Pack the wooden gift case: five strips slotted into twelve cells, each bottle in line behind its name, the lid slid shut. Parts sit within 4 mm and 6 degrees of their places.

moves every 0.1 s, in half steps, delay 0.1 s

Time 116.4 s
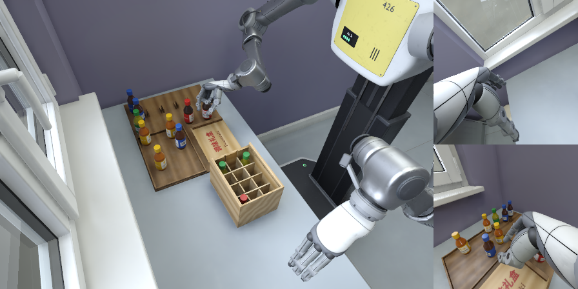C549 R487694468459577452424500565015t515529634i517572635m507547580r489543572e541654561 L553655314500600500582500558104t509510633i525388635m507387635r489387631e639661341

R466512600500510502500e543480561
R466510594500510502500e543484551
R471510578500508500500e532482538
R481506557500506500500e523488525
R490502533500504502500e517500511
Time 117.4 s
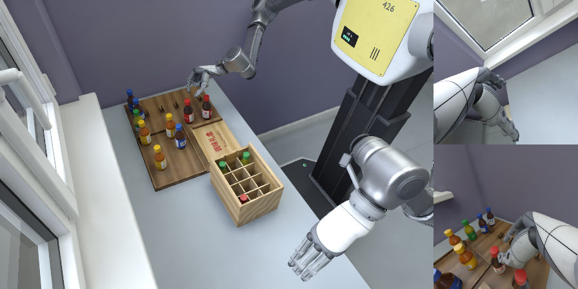C549 R476698498454577455430500572015t515529634i517572635m507547580r489543572e555648579 L553655314500600500581500558104t509510633i525388635m507387635r489387631e639661341

hold
hold
R502498498
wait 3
R496510494t500498500i500502500
R489522487
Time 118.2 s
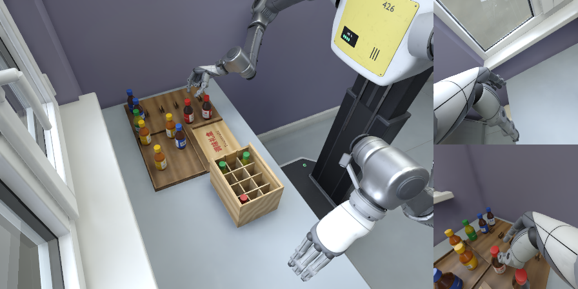C549 R476698497454577455431500572015t515529634i517572635m507547580r489543572e555648579 L553655314500600500581500558104t509510633i525388635m507387635r489387631e639661341

R483528483
R481530483
R485526485
R491518489
R496508494
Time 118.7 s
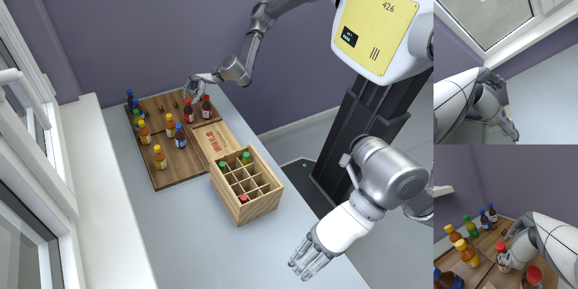C549 R471706493454577455431500572017t515527634i517574635m507547580r489543572e553654573 L553655314500600500581500558104t509510633i525388635m507387635r489387631e639661341

hold
hold
Rt500501500i499499500
Rt501504500i500496500
Rt501508500i500493500
Rt502510500i501490500
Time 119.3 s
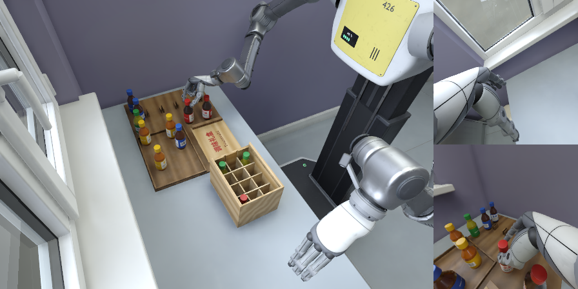C549 R470707492454577455430500572014t515529634i516572635m507547580r489543572e553655572 L553655314500600500581500558104t509510633i525388635m507387635r489387631e639661341

Rt500502500i500497500r500500499
Rt500506498i501493498m500500498r500501498
Rt501512496i502488495m500500496r500500497
Rt501515495i502486495r500500497
R502496500t501517495i502484495m500500497r500500497e492496500
R502478500t501516495m500500497r500500497e488488503
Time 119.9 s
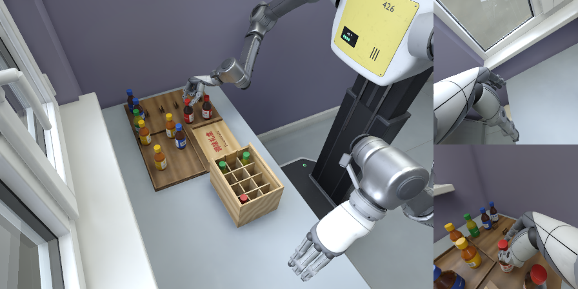C549 R470707492454577455431500572008t516533634i517568635m507547577r489543569e553655572 L553655314500600500581500558104t509510633i525388635m507387635r489387631e639661341

R502456500t501516495m500500497r500500497e487482509
R502434498500488500500t501516495m500500497r500500497e483464523
R506422494500476500500t501516495m500500497r500501497e480446537
R513424483500468500500t501516495m500500497r500501497e480440539
R522436467500464500500t501516495m500500497r500501497e480446529
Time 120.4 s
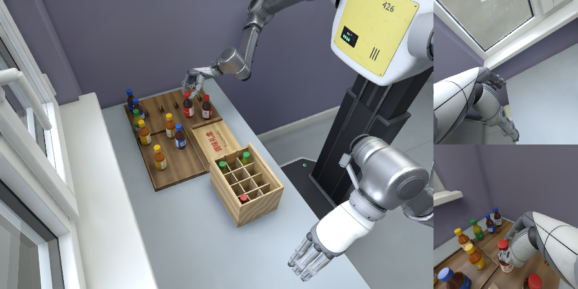C549 R471695491457577452425500566008t516533634i517567635m507547573r489544564e550647577 L553655314500600500581500558104t509510633i525388635m507387635r489387631e639661341

R533452452500462500500t501516495m500500497r500501498e481460517
R544466438498460500500t501516495m500501497e482474507
R550476429498460500500t501516496r500502499e480486497
R551478425500460500500t501516496e477490489
R551480423500460500500t501516495e473494484
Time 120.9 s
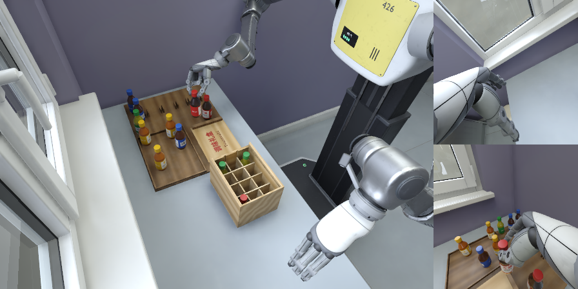C549 R481684477476577441407499537009t516533634i516567635m507548568r489545561e545638581 L553655314500600500581500558104t509510633i525388635m507387635r489387631e639661341

R553480423498460498500t501516495e471496480
R553480423498460498500t501516495e467496476
R551480423498460500500t501516495e464494472
R551482423498460500500t501516495e460494468
R553480423500460500500t501516495e456492461
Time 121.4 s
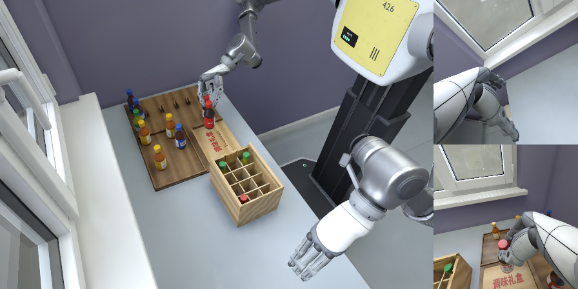C549 R495679457499577436400500502009t516533634i516568635m507548568r489547560e537637575 L553655314500600500581500558104t509510633i525388635m507387635r489387631e639661341

R553480421500460500500t501516495e452492457
R553480421500460498500t501516495e451490451
R553480421500460498500t501516495e449490445
R551480421498460500500t501516495e447484441
R551480421498460500500t501516495
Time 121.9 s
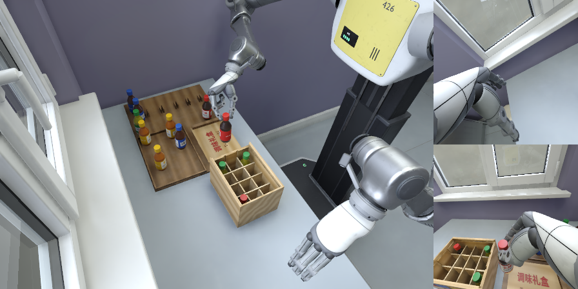C549 R509675436521577440406500467009t516533634i516568635m507548568r489547560e525635563 L553655314500600500581500558104t509510633i525388635m507387635r489387631e639661341

R553480419500460500500t501516495
R553480421500460500500t501516495
R553480419500460498500t501516495
R551478419500460498500t501516495e443460409
R551480419500460500500t501516495e446452403
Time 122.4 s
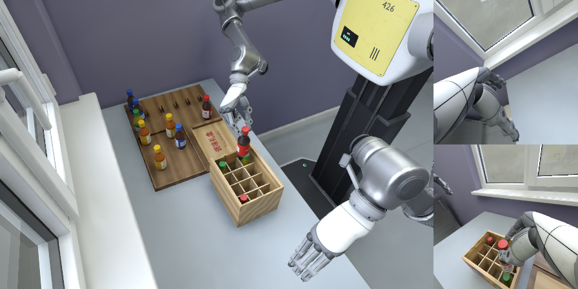C549 R524670415542577451424500435009t516533634i516568635m507548568r489547560e512631544 L553655314500600500581500558104t509510633i525388635m507387635r489387631e639661341

R553482419500460500500t501516495e452450399
R551486421500462500500t501516495e460448395
R549494425500464500500t501516495e468448394
R544500430498466500500t500516495e476448396
R535504448498474500500t500516495
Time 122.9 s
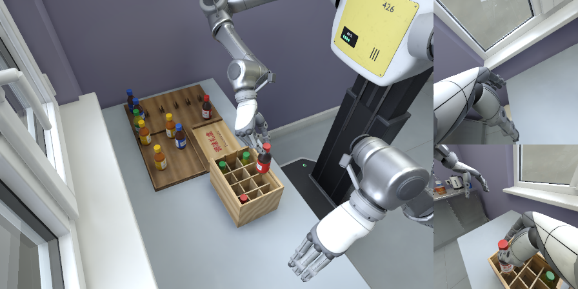C549 R538667394556577469451500413009t516533634i516568635m507548568r489547560e501618518 L553655314500600500581500558104t509510633i525388635m507387635r489387631e639661341

R522504467500484500500t500516495
R511502485500492500500t500516495
Rt500516495
Rt500516495
Rt500516495
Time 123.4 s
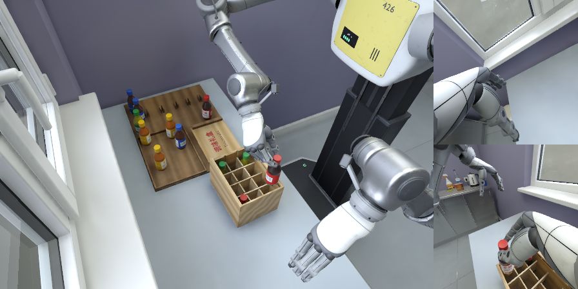C549 R543669386560576477464500407009t516533634i516568635m507548568r489547560e499612505 L553655314500600500581500558104t509510633i525388635m507387635r489387631e639661341

Rt500516495
Rt500516495
R502504504t500516495
R502516504498500502500t500516495
R502532504t500516495
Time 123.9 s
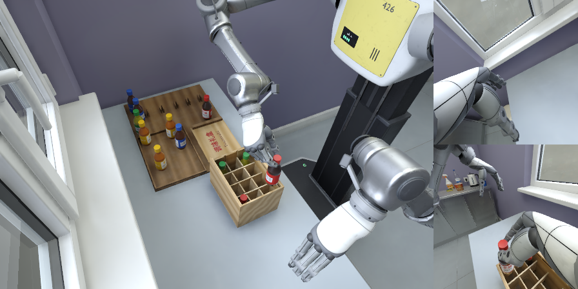C549 R543669386560576477464500407009t516533634i516568635m507548568r489547560e499613506 L553655314500600500581500558104t509510633i525388635m507387635r489387631e639661341

R502544504t500516495
R502552504t500516495
R502554502t500516495
R502554502t500516495
R500558504t500516495
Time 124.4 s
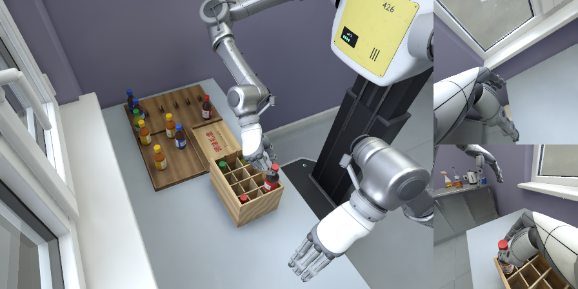C549 R543681386560577477464499407009t516533634i516568635m507548568r489547560e502622506 L553655314500600500581500558104t509510633i525388635m507387635r489387631e639661341

R498566504t500516495
R496572504498502496500t500516495
R496568506498502494500t500516495
R496554506496500496500t500516495
R496542506498500498500t500516495
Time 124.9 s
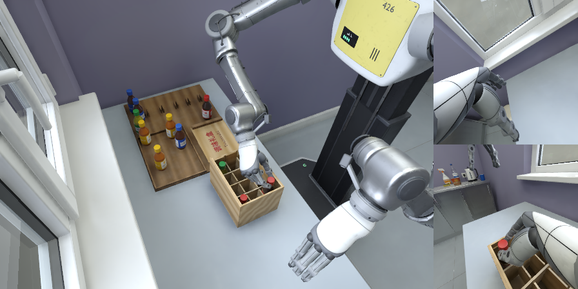C549 R542699386562575476464500407009t516533634i516568635m507548568r489547560e507633505 L553655314500600500581500558104t509510633i525388635m507387635r489387631e639661341

R500532504t500516495
R502520502t500516495
Rt500516495
R500500504t500516495
Rt500516495
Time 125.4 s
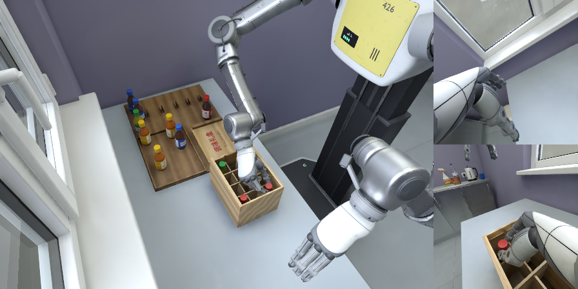C549 R542707386563574475464499407009t516533634i516568635m507548568r489547560e509636503 L553655314500600500581500558104t509510633i525388635m507387635r489387631e639661341

Rt499516495
Rt499508498i501492498
R502500502t500499500i500499500
Ri500501500
hold
Rt500500499i500501500
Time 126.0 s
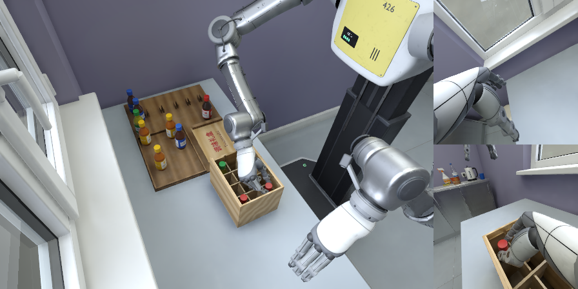C549 R542707387562574475464499407011t515531634i516569636m507548568r489547560e509636503 L553655314500600500581500558104t509510633i525388635m507387635r489387631e639661341

Rt500499500i500501500
Rt500498500i500502500
Rt500498500
R502488502i500502500m500500502r500499503
R502472502t500499500m500499506r500498506
R500448502r500497507
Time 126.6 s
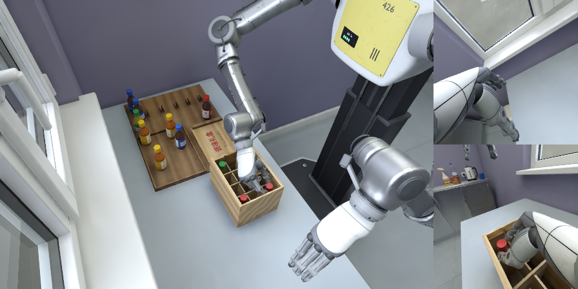C549 R542707387562574475464499407015t515529634i516572636m507548568r489546561e509636504 L553655314500600500581500558104t509510633i525388635m507387635r489387631e639661341

R500426502m499500505r500498507e474450502
R502414502m499501504r500499505
R502414504m499501504
R504426502m500500502
R502446502m500500502r500500501
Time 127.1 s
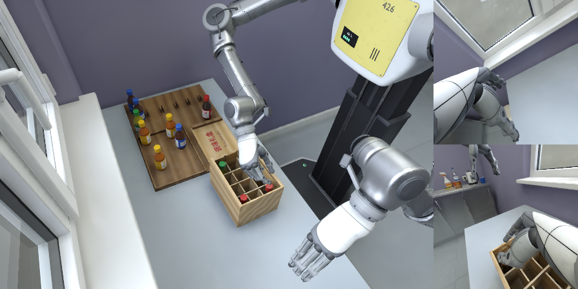C549 R542689387562574475464499407015t515529634i517573636m506548576r489543570e503626506 L553655314500600500581500558104t509510633i525388635m507387635r489387631e639661341

R502470502m500500502
hold
Rm500500502
hold
Rm500499501
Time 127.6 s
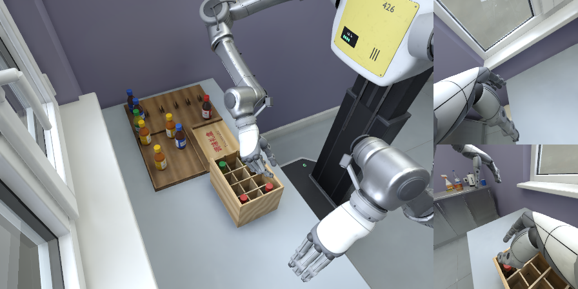C549 R542681387562574475464499407015t515529634i517573636m507548579r489543571e501621506 L553655314500600500581500558104t509510633i525388635m507387635r489387631e639661341

hold
hold
R500498504
hold
R502498504
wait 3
R502496502
R504494500498500502500
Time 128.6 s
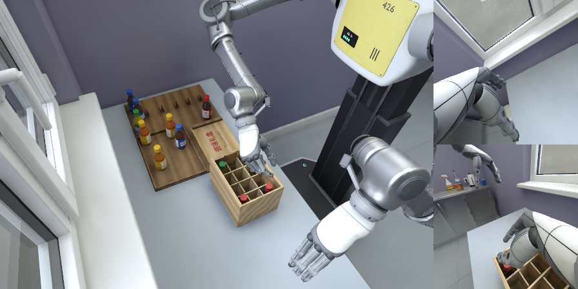C549 R542681387562574475464499407015t515529634i517573636m507547580r489543571e501621507 L553655314500600500581500558104t509510633i525388635m507387635r489387631e639661341

R506490498494502506500e512528509
R504484496492504508500e519548517
R498476496491506512500e527562524
R486472499491510514500e534572528
R469470508491516517500e546582537
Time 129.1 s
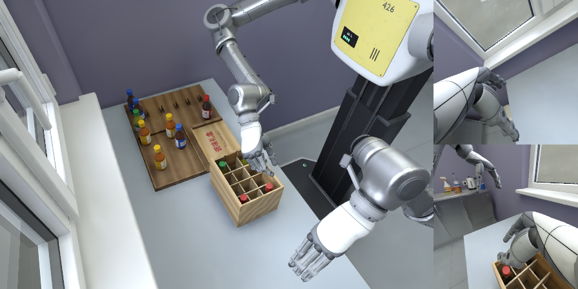C549 R541677385556577469461491408015t515529634i517573636m507547580r489543571e505630510 L553655314500600500581500558104t509510633i525388635m507387635r489387631e639661341

R449470521491522519500e557588545
R427472542495530522500e569592552
R406478567499536524500e579592557
R388490598507542522500e591590561
R376504631515548521500e601582562
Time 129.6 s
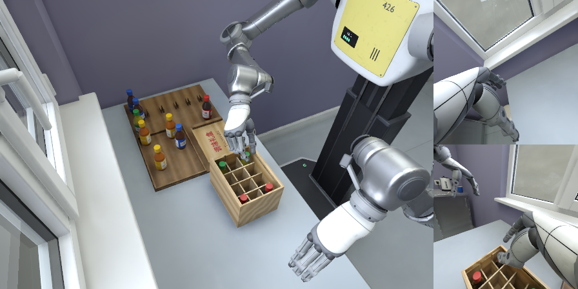C549 R521671395531584455442479421015t515529634i517573636m507547580r489543571e521652523 L553655314500600500582500558104t509510633i525388635m507387635r489387631e639661341

R376518663521552519500e607572562
R388530692529554514500e609562563
R409536713533554510500e607552558
R435540727538554506500e603540554
R461540722540550500500e595530548
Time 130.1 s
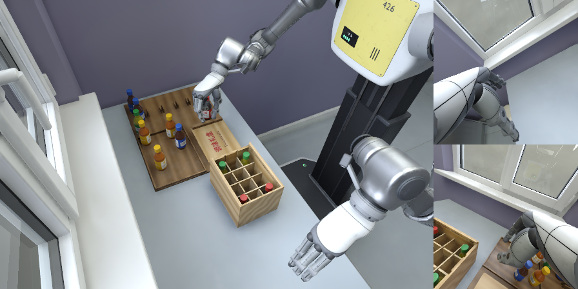C549 R491678444502595468414485451015t515529634i517573636m507547580r489543571e549670541 L553655314500600500582500558104t509510633i525388635m507387635r489387631e639661341

R484534707538544496500e584518539
R501526682534536494500e570512532
R511518649528530496500e555508525
R514512607522522495500e537504516
R510506563514514497500e518500507
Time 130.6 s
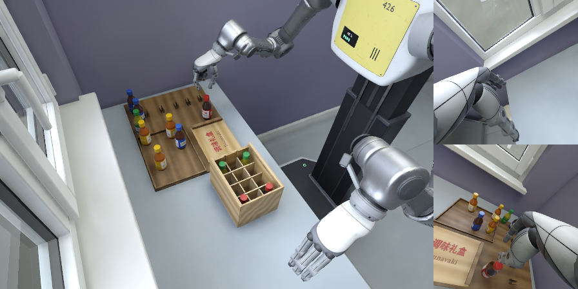C549 R489685493499600495402498481015t515529634i517573636m507547580r489543571e571675552 L553655314500600500582500558104t509510633i525388635m507387635r489387631e639661341

R505500524e504500500
R502500504
hold
hold
hold
hold
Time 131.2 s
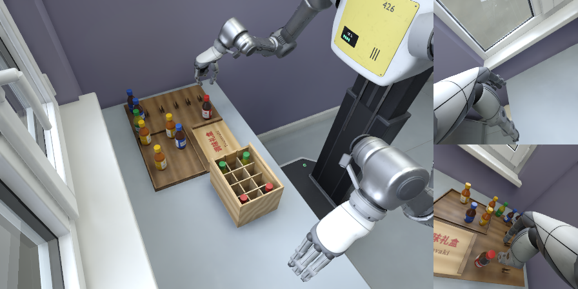C549 R490686498500600500401500485015t515529634i517573636m507547580r489543571e574675554 L553655314500600500581500558104t509510633i525388635m507387635r489387631e639661341

hold
R500498498
hold
R502498500
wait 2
R502516502t500498500i500502500
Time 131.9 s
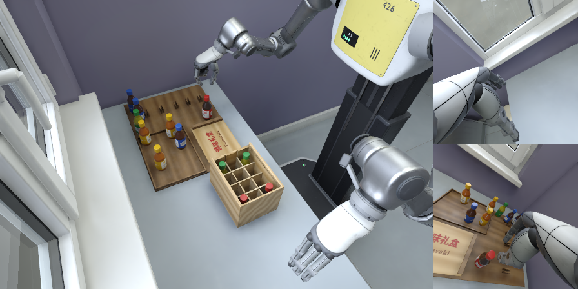C549 R490686498500600500401500485015t515529634i517573636m507547580r489543571e574675553 L553655314500600500581500558104t509510633i525388635m507387635r489387631e639661341

R502536502
R502552502
R502558502
R502558502500500500500
R502554502
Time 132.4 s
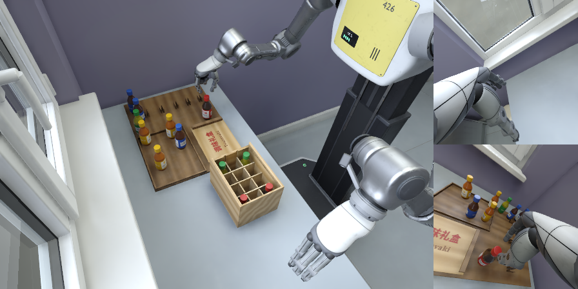C549 R490698498500600500401500485018t515527634i517574636m507547580r489543571e579677553 L553655314500600500581500558104t509510633i525388635m507387635r489387631e639661341

R502544500
R502532502
R502516502
hold
R502500500
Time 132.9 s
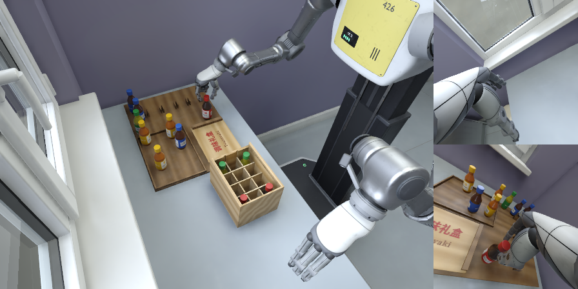C549 R490706498500600500401500485018t515527634i517574636m507547580r489543571e584678552 L553655314500600500581500558104t509510633i525388635m507387635r489387631e639661341

hold
Rt500501501i499498500
Rt501505501i500494500
Rt501508500i500491500
Rt501506500i500494500
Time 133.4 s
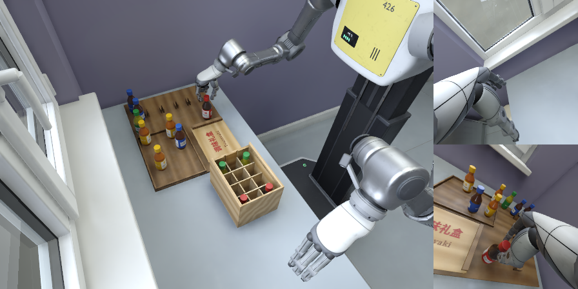C549 R490707498500600500401500485014t515529635i516571636m507547580r489543571e584678552 L553655314500600500581500558104t509510633i525388635m507387635r489387631e639661341

Rt501506500i500496500
Rt500506498i501493498r500500499
Rt501512496i502486495m500500497r500500497
Rt501517494i503481493
R500496502t502518494m500500496r500500497
R502478502t502519494m500500497r500500497
R502456500t502519494m500500497r500500497
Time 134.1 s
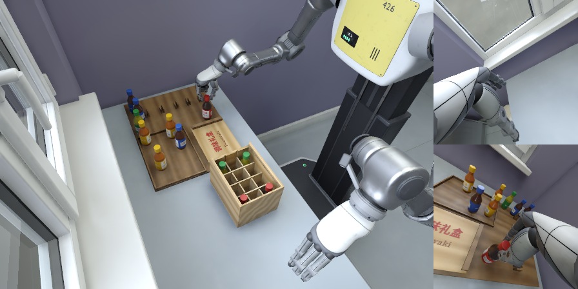C549 R490707498500600500401500485008t516532634i517567635m507547577r489543568e584678552 L553655314500600500581500558104t509510633i525388635m507387635r489387631e639661341

R502430494500494500500t502518495m500500497r500500497
R507412486500490500500t501518495m500500497r500501497
R516414461500486500500t501518495m500500497r500501497
R526428435500484500500t502518494m500500497r500501497e445498477
R531448416500484498500t502519494m500500497
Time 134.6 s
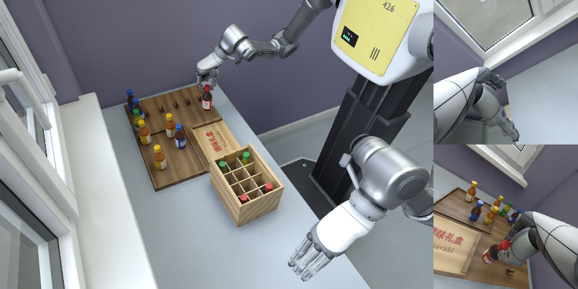C549 R491689494500600500402500478008t516533634i517567635m507547572r489544563e576676552 L553655314500600500581500558104t509510633i525388635m507387635r489387631e639661341

R536466404500484498500t502519494m500500497r500501498
R538474400500484500500t501518494m500501498
R538474400500484500500t501518494m500501498r499501499
R538474400498486498500t501518494m500501499r499501499
R538474400498486498500t501518495
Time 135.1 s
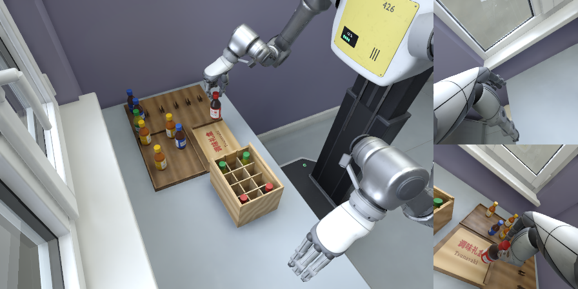C549 R500680469500600501406500465009t516533634i517567635m507548568r489546561e565678538 L553655314500600500581500558104t509510633i525388635m507387635r489387631e639661341

R538474402500484500500t501518495
R538476404500484500500t501518495
R538476404498486500500t501518494
R538474402498486500500t501518494e473490420
R536474404500486500500t501518494e456480431
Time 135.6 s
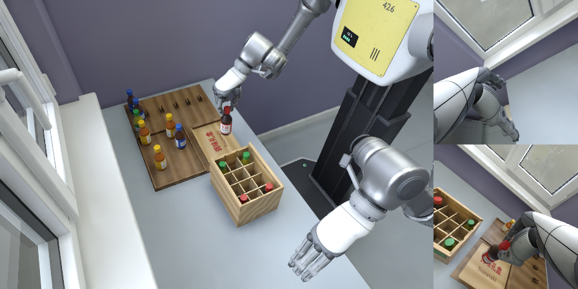C549 R510674442500600500412500453009t516533634i517567635m507548568r488546560e558679517 L553655314500600500581500558104t509510633i525388635m507387635r489387631e639661341

R536474404498484498500t501518494e433466448
R538474404498484498500t501518494e429460450
R536474406498486500500t501518495e427452446
R538474404498486500500t501518495e423442443
R538476404498486498500t501518495e421432443
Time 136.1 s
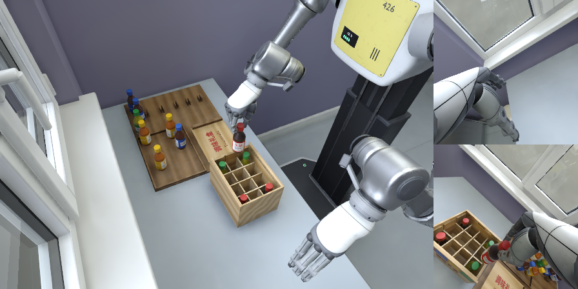C549 R520668416499600501419500441009t516533634i517567635m507548568r488546560e542670500 L553655314500600500581500558104t509510633i525388635m507387635r489387631e639661341

R538478404498484498500t501518494e425424442
R536484404498484498500t501518494e433420440
R533498410496486498500t501518494e445426445
R531512420496488498500t501518494e461438454
R523518443496490498500t501518494e474454468
